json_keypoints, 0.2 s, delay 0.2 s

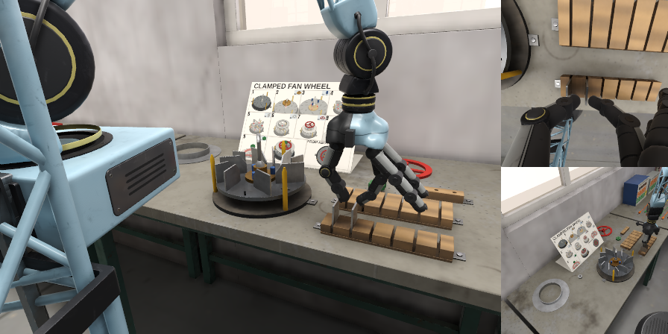R 412 -373 97, 1 0 -100, -19 -98 0, 13, tips 0 -20 176, 30 124 157, 0 17 178, -30 125 157. Base. Camera -235 -378 400, 88 31 -35, 31 -95 -6
{"arm": {"points": [411.2, -373.2, 217.0, 415.2, -356.7, 97.0, 409.0, -389.2, 96.9], "thumb": [0.0, -19.6, 175.6], "index": [30.3, 124.5, 157.0], "middle": [0.0, 16.8, 178.0], "ring": [-30.3, 124.6, 157.1]}, "base": [0.0, 0.0, 0.000]}

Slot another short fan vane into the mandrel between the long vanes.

{"arm": {"points": [407.4, -375.3, 195.3, 410.9, -359.6, 75.2, 404.4, -392.2, 75.3], "thumb": [0.0, -20.1, 175.5], "index": [30.3, 124.4, 157.8], "middle": [0.0, 16.7, 178.1], "ring": [-30.3, 124.8, 157.4]}}
